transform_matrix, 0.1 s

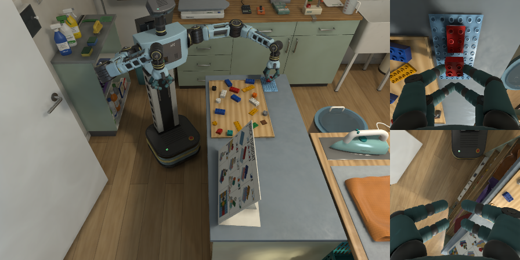R 415 -178 1145, 0 0 -100, 0 100 0, 19, tips 19 -18 109, 19 17 109, -19 17 109, -19 -17 109. L 466 600 925, 17 -11 -98, 51 86 0, 25, tips 19 19 130, 19 -22 131, -19 -5 126, -19 5 126. Base. Camera 1472 -561 2037, -58 32 -75, 50 86 -3
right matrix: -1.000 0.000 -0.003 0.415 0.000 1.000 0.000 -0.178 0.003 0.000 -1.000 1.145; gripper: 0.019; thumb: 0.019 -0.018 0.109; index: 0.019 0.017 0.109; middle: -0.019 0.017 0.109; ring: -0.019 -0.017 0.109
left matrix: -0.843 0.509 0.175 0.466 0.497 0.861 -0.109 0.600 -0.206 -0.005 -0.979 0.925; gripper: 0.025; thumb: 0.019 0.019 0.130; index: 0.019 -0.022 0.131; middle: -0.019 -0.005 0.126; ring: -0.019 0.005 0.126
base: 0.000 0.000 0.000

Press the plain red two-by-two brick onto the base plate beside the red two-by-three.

right matrix: -1.000 0.000 -0.003 0.414 0.000 1.000 0.002 -0.178 0.003 0.002 -1.000 1.146; ring: -0.019 -0.018 0.109
left matrix: -0.841 0.512 0.174 0.467 0.501 0.859 -0.110 0.600 -0.205 -0.005 -0.979 0.918; gripper: 0.010; thumb: 0.019 0.000 0.123; index: 0.017 0.009 0.117; middle: -0.019 0.009 0.118; ring: -0.019 -0.008 0.119
base: 0.000 0.000 -0.001
